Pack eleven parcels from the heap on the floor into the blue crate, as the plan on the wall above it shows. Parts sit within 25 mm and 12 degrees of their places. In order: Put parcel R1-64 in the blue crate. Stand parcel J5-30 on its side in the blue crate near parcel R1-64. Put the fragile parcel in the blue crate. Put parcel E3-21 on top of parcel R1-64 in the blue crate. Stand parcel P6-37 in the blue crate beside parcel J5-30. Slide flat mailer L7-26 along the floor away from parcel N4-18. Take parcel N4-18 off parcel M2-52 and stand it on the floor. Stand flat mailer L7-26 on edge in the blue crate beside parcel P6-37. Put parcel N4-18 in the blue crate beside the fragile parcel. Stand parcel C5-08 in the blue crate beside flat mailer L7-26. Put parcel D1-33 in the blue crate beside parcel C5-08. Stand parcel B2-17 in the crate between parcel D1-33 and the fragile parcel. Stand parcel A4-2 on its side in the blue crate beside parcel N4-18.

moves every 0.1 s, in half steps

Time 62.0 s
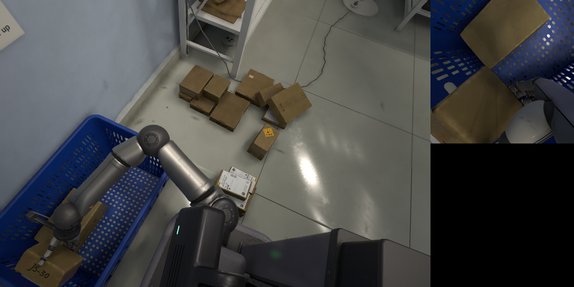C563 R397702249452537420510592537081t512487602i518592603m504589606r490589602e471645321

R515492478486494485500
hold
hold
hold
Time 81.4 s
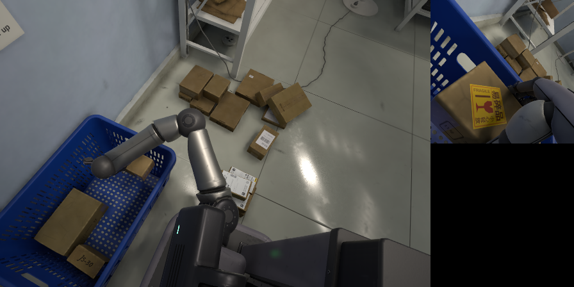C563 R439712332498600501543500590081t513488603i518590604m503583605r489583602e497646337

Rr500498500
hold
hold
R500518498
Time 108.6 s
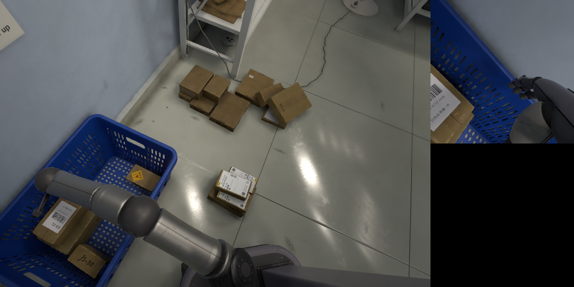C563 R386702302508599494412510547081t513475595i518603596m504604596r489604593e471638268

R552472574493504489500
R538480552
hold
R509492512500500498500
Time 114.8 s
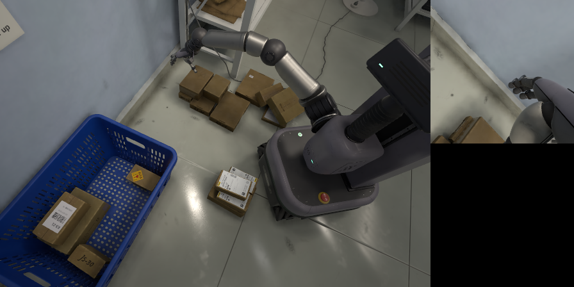C563 R485699445512599491413515547081t513475595i518603596m504604596r489604593e568638410

R533528525496500491500t500510506i500488508m500488508r500488508
R556548542492502484500t500512507i500487508m500488508r500488508
R573562552491502480500i500491504m500494503r500494503
R587572558490502476500i500495502m500495502r500495502
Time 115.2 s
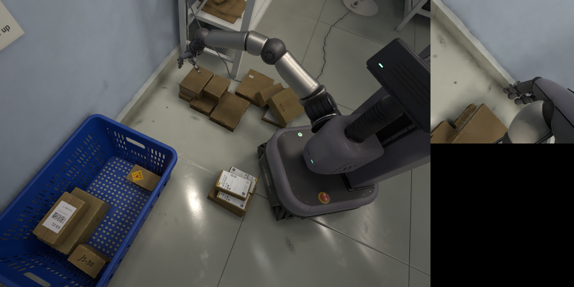C563 R492706451519597487415523547081t513486602i517591603m504593604r489593601e569640414

R593576559490502476500t500504502
R600576559487502474500t500506502i500498501m500498501
R601574557488500476500t500501501i500499501m500499501
R603572554488500476500t500505501i500498500m500498500
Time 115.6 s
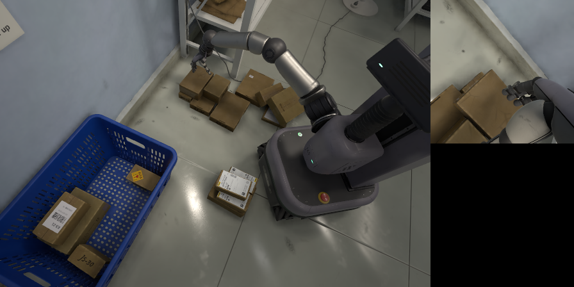C563 R508718460532593481419537546081t512491604i517589604m504590605r489590602e573645421

R599566549490500478500t500498499i500501500m500499500
R586556540491500482500t500499500i500501500
R569542530495500487500
R544526518496500493500
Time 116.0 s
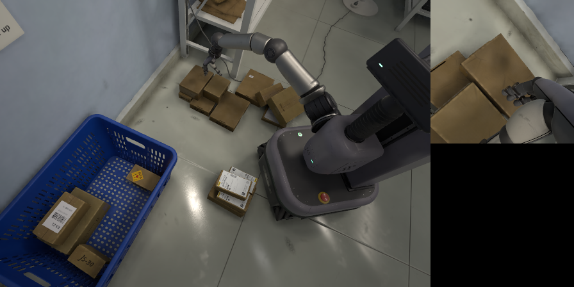C563 R523728467542588476424548543081t512490603i517589604m504589605r489590602e577649426

hold
hold
hold
hold
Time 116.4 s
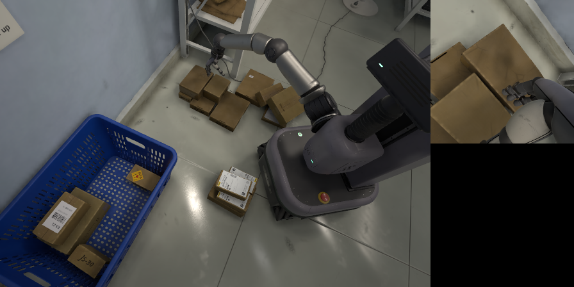C563 R526730468543587475425550543081t512490603i517589604m504589605r489590602e578650427

R500520500
R500542500
R500556502500502498500
R502558501
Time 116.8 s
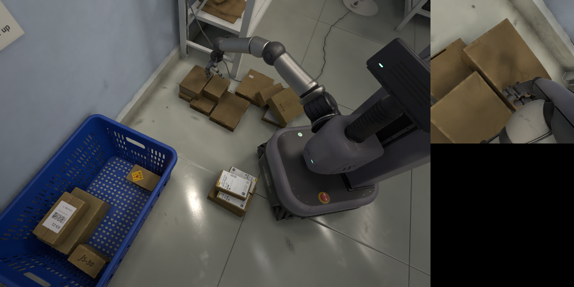C563 R526736469544586475425550543081t512490603i517589604m504589605r489590602e577654427

R502550500
R502540500
R500524500
hold
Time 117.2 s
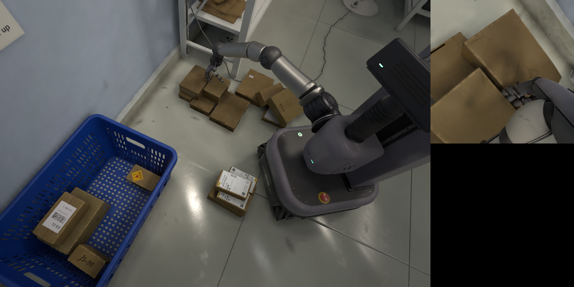C563 R526742469544586475425550544081t512490603i517588604m504588605r489590602e575659427

R505504497
R513504493m499502500
R518502489m499503500
R519502487
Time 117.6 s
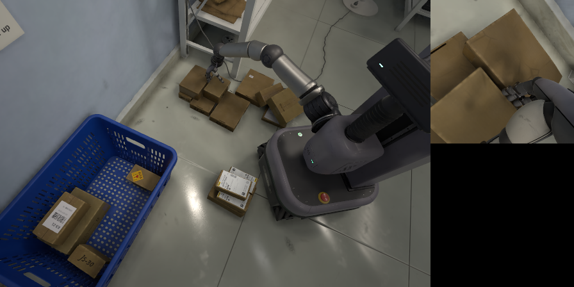C563 R527742468543587475425549544081t512490603i517589604m503591604r489590602e576658428

R521504486500500498500m500501501
R522504488
R518506489m500497502
Rm500494502
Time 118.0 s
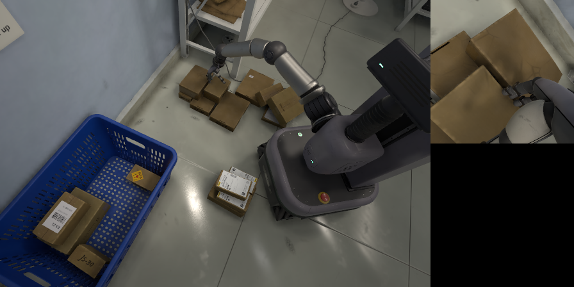C563 R529742467542588476424548544081t512490603i517589604m503596604r489590602e578654428

Rm501492503
Rm501490503
R509506496m501490503
Rm501489503
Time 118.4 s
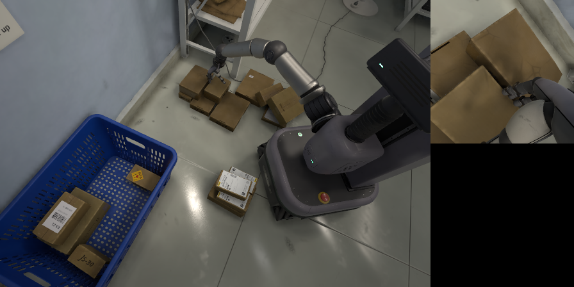C563 R529742467542588476424548544081t512490603i517589604m503594604r489590602e578653428

R504506499496500493500m501488503
R493502506494498491500m500489502
R490506509
R493512506
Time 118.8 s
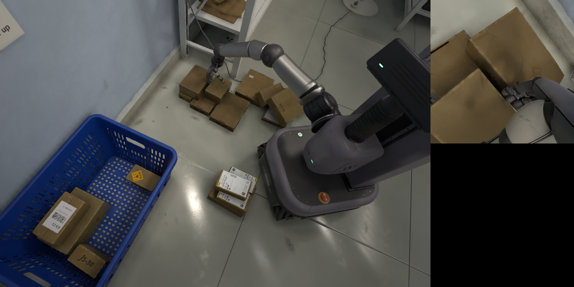C563 R528743468544586475425551543081t512490603i517589604m504584606r489590602e576657428

R500514502m500497501
Rm500501500
R509510496m500504500
R515510492m500506500
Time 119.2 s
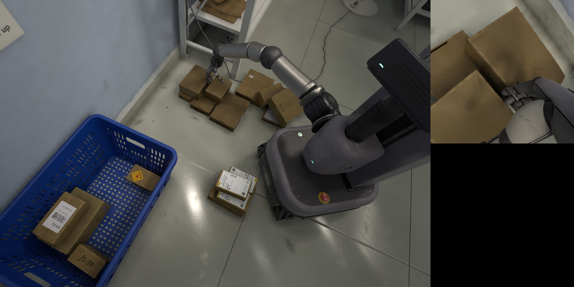C563 R527743468544586475425551543081t512489603i517589604m504581606r489590602e576659427

R518510489m500508500
R522510488m499509500
R526510487m500509500
R526512487m500509500
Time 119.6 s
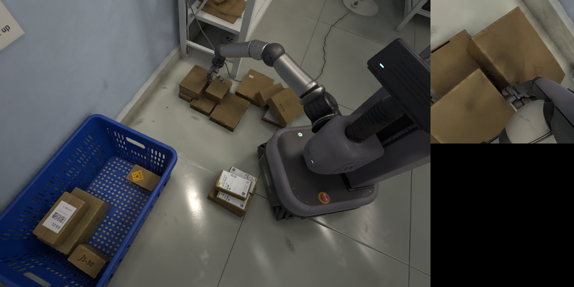C563 R529743467543587476424550543081t512489603i517589604m503587605r489590602e577656428

R526512487m500509500
hold
hold
hold
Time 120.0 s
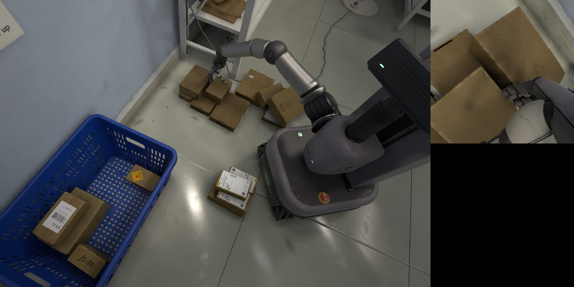C563 R530743466543587476424549543081t512489603i517589604m503591604r489590602e578654428

Rm500504501
hold
R513514495t500497498i500505497m500509498r500505498
R511502495494500491500t500489494i500510494m500518491r500513492
R508488498t499484491i500514491m500519490
R506482499497502497500t500487492i500512492m499519489
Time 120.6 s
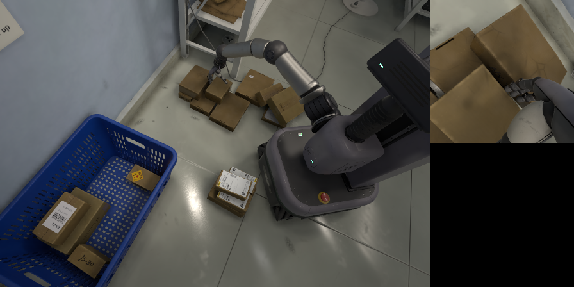C563 R531743466544586475425551542081t512480599i517598599m504604598r489600596e578654428

R501474498504502507500t498493495m500506494r500506496
R503480497511500520500t501498498m500500498
R508488498518500530500m500496501
R511494495522500538500m500496502
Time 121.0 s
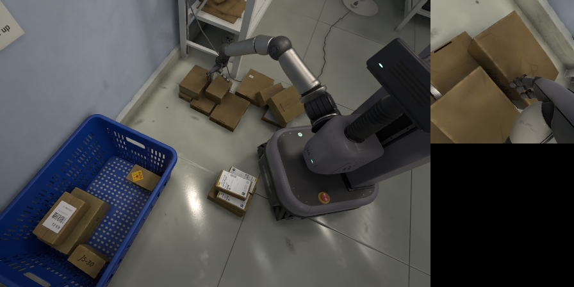C563 R531740466537590479421543545081t512474594i518605594m503608593r489606592e582647429

R515498494522502540500
R520500491522502540500
R524500490522502538500
R522498488519502534500
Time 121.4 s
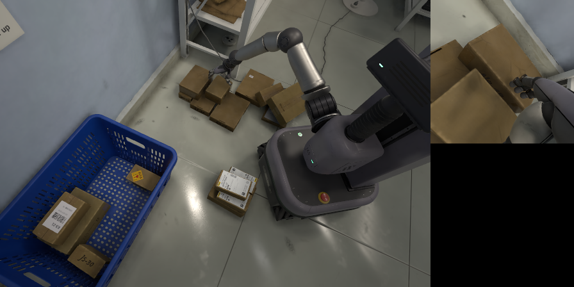C563 R533740466516598491415518549081t513474594i518605594m503606595r489606592e589639430

R518496489515502527500
R513496493
hold
hold
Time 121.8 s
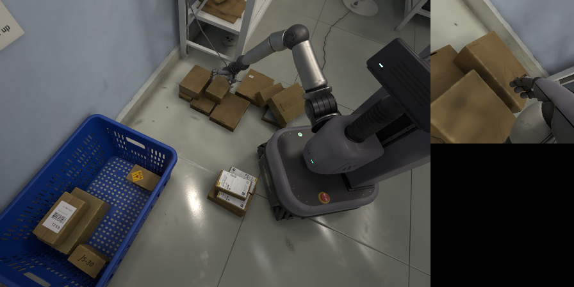C563 R535740465504600497414505551081t513474594i518605594m503606595r489606592e593636431

hold
hold
R495520503503498503500
R489542507506496507500
R487556507506496507500
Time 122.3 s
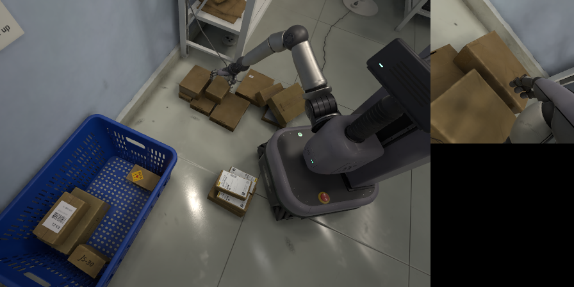C563 R535743465502600498413503550081t513474594i518605594m503606595r489606592e593639432

R491558506504496507500
R495552503
R499546502
R498530500
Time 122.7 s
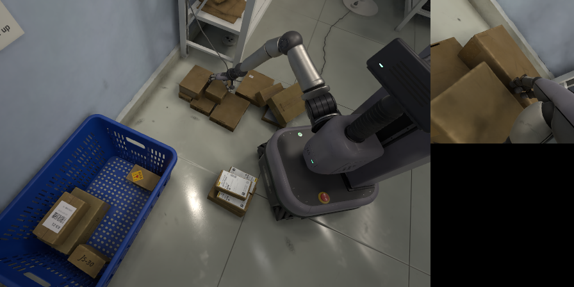C563 R533752466500600500412500548081t513474594i518605594m503606595r489606592e592647435

hold
R500504500
hold
hold
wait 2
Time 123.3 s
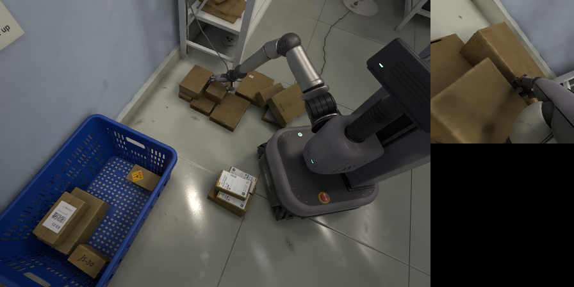C563 R533754466499600500413499548081t513474594i518605594m503606595r489606592e592649435

hold
R500500498
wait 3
Rt500500499i500496503m500496503r500495503
Ri500495504m500495504r500494504
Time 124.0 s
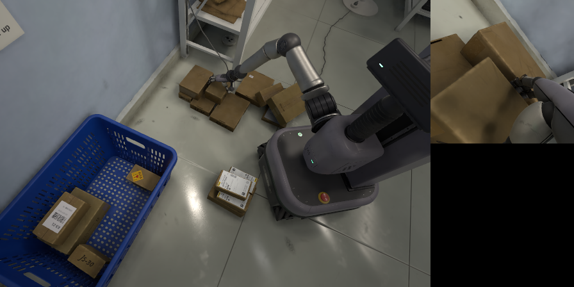C563 R533754466499600500413500548081t513473593i517604594m503605595r489605593e592649435

Ri500495504m500495504
Rt500499499i500499500m500495503r500496503
Rm500495503r500496503
Rm500495503r500495503
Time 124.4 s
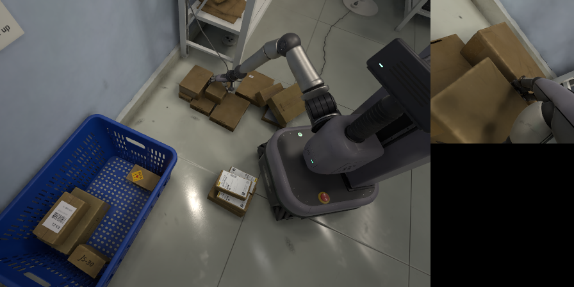C563 R533754466499600500412499548081t513472592i518602596m503599600r489599597e592649435

Rm500501500
Rt500506504i500496502m500498500r500498501
Rt500513508i500491504m500496500r500497501
Rt500518510i500488505m500493501r500496501
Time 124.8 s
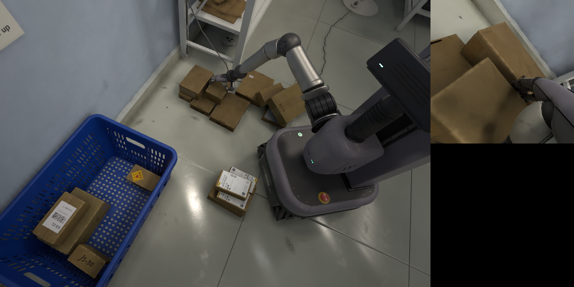C563 R533754466499600500412499548081t514477595i518598598m503597600r489597598e592649435

Rt500515508i500491504
Rm500493502
Rt499512505i500490505m500492503
Rt499513504i500488505m500490503
Rt499514504i500487505m500490503r501497501
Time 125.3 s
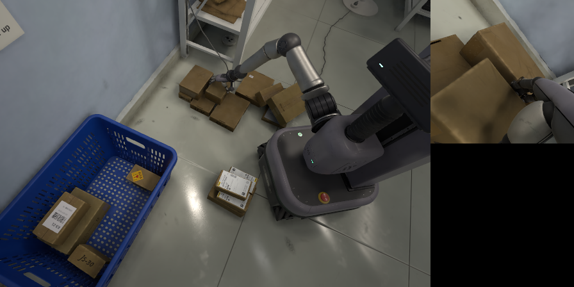C563 R533754466499600500412499548081t514482599i518596599m503595602r489595599e592649436

Rt499515505i500485505m500489503r501497501
Rr500496502
R502488500
R504464499499502494500
R500428500500504494500t498513504r500495502
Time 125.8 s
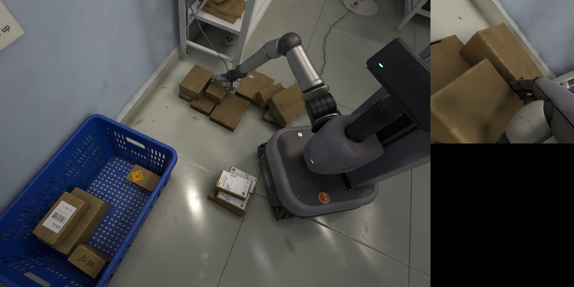C563 R534753466499600500413500549081t514482599i518595600m503593603r489594600e592648435

R492390500500506494500
R483366498497512495500
R472358495493520496500t497512504r501494502
R463356491488530495500
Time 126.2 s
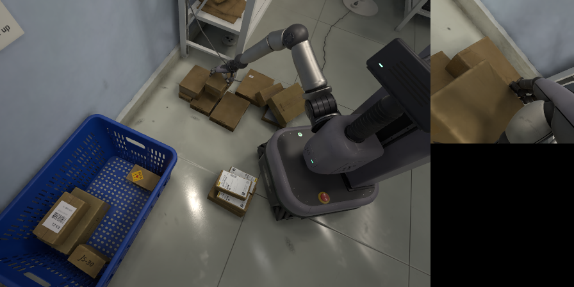C563 R531734465502600498416503554081t514482599i518595600m503593603r489593600e591633428

R455356487483536496500
R452358481479538499500
R452358475477538500500t497512503m501490502e490444436
R455360470476538502500e495452441
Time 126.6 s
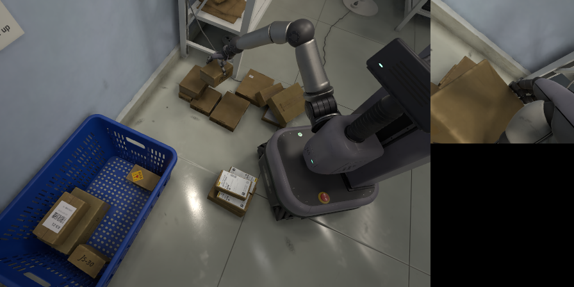C563 R524711462502599487428511569081t514482599i518594600m503593603r490593600e588621416

R459362467476536502500
R465376468476532504500t497510503r500493502
R472396472480526503500
R482426480486518503500
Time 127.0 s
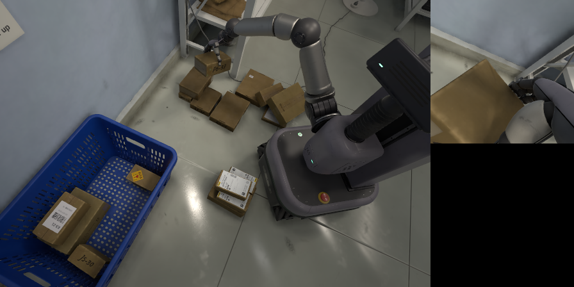C563 R517691457497597474442520579081t514482599i518595600m504593603r489593600e587615408

R491456488492510502500
hold
hold
hold
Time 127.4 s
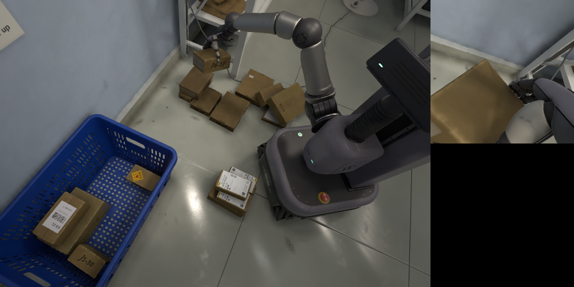C563 R516686455495596471446522581081t513482599i518595600m504593603r489593600e588614406

hold
Rm500489502r500492503 B499501500
B496508500
B491520500
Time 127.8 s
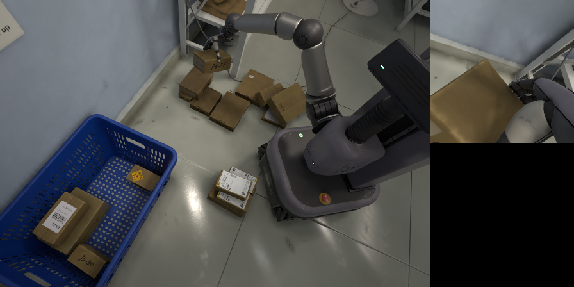C563 R517687453495595471446522581081t514482599i518594600m503593604r489593601e588614405

Rr501490503 B484533499
R501494498 B479543499
B475549499
B475551499
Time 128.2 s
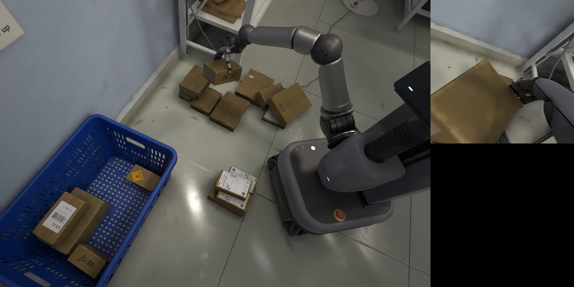C563 R530686436495596471446522581081t514482599i517594600m503593604r489593601e600614389

B476548499
B479542500
B484532500
B491520500
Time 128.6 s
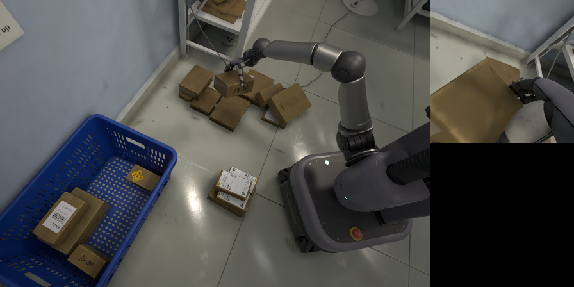C563 R541686420495596471446522581081t514482599i517594600m503593604r489592601e612614372

B498508501
B504508506
Rt496511503i500486504r501489503 B510518515
B515532524
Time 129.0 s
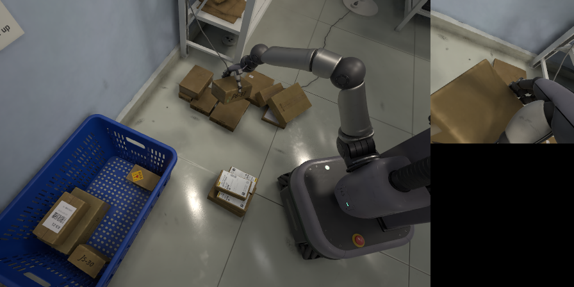C563 R538687414496595470444522580081t514482599i517594600m503593604r489592601e610614365

B519543532
B522551537
B524554541
B525555542
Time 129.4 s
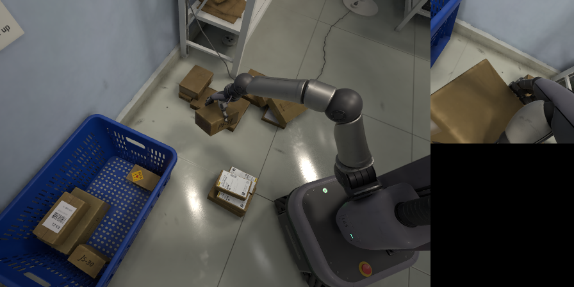C563 R518686370499596471435522572081t514482599i517594600m503593604r489592601e598614336

B524552540
B521547535
B517539529
B513529522
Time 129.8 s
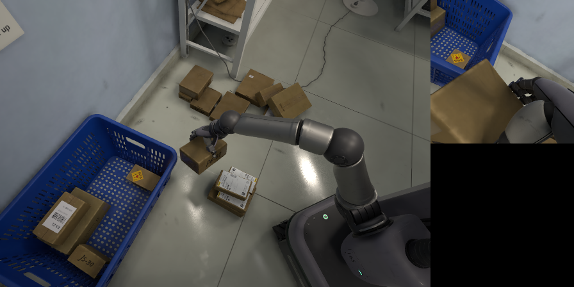C563 R507686333503596471428522565081t514482599i517594600m503593604r489592601e589614305

B508516513
B504505504
B508499500
B517498500
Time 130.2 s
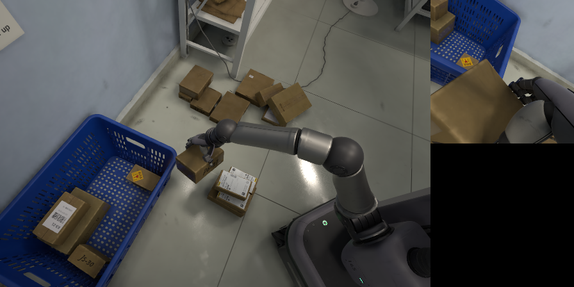C563 R505686328503596471427522564081t514482599i517594600m503593604r489592601e586614299

B529498500
B539498500
B547497500
B553497501
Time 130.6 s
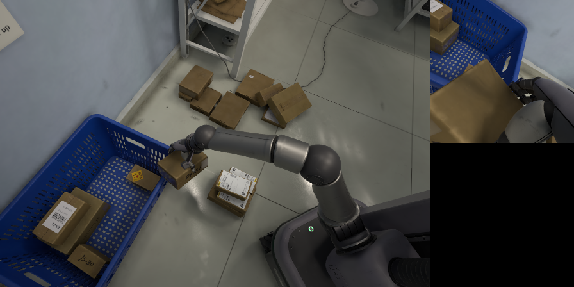C563 R487686322503596471427522564081t514482599i517594600m503593604r489592601e571614293

B559496501
B563496500
B566496500
B566496500
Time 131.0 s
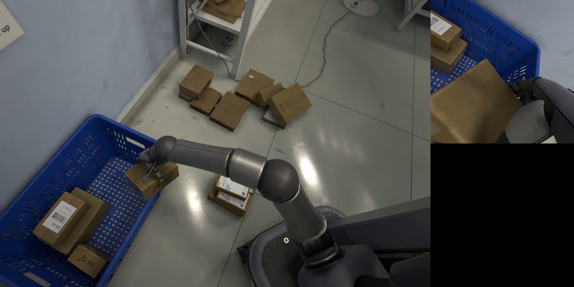C563 R460686312503596471427522564081t514482599i517594600m503593604r489592601e545614284

B565496501
Rt495511503i501486505m501489502 B562496501
B557496500
B551497500
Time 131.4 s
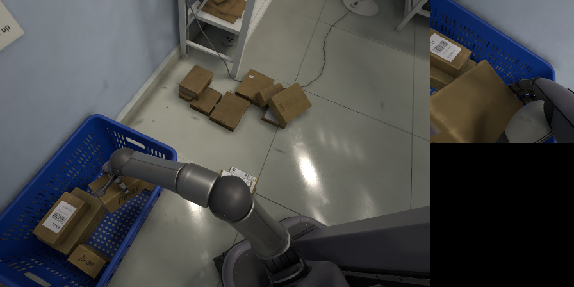C563 R435687302503596471427522564081t514482599i518594601m504592604r490592601e519614274

B544498500
B536498500
B526498500
B515499501
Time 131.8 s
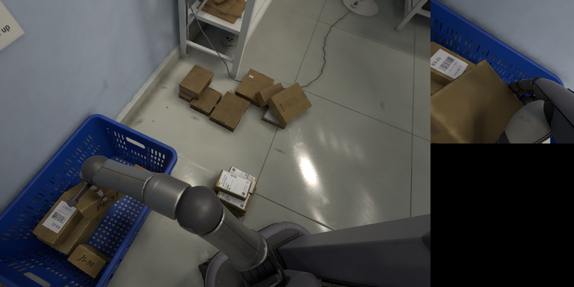C563 R421687297503596471426522564081t514482599i518595601m504592604r490592601e504614268

B506500500
hold
hold
hold
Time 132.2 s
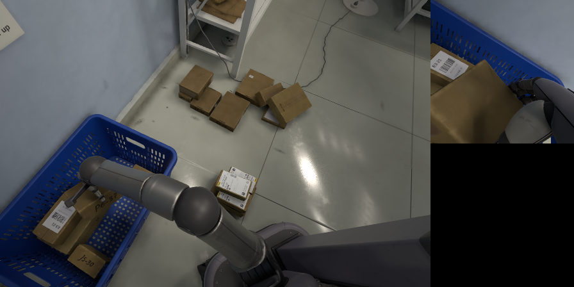C563 R421686297503596471426522564081t514482599i518595601m504592604r490592601e502614268

hold
R499500496494506500500
R498506492487514497500
R496512483478524495500
R496518476471530493500
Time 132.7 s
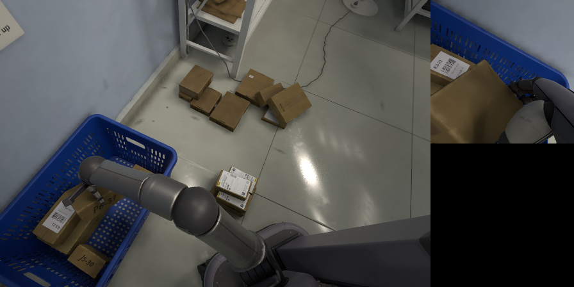C563 R420688295502594465431527567081t514482599i518594601m504592604r490592601e501615268

R495522470467534492500i499485504
R496522468465536490500
R496520466465536490500
R496520466465538490500
